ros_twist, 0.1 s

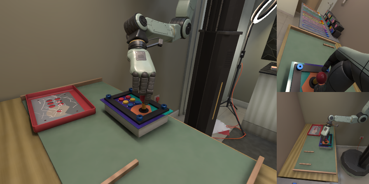R 483 386 925, 0 0 -100, 12 99 0, 27, tips 20 24 149, 20 88 150, 8 52 89, -13 48 80. Base. Camera 647 860 1166, -26 -87 -41, -96 27 3

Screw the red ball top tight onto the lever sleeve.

twist: {linear: {x: 0.003, y: -0.001, z: -0.001}, angular: {x: 0.01, y: -0.03, z: 1.46}}
gripper: {position: 0.027}
thumb: {thumb_x: 0.000, thumb_y: 0.000, thumb_z: 0.000}
index: {index_x: 0.000, index_y: 0.000, index_z: 0.000}
middle: {middle_x: 0.000, middle_y: 0.000, middle_z: 0.000}
ring: {ring_x: 0.000, ring_y: 0.000, ring_z: 0.000}
cmd_vel: {linear: {x: 0.000, y: 0.000}, angular: {z: 0.00}}
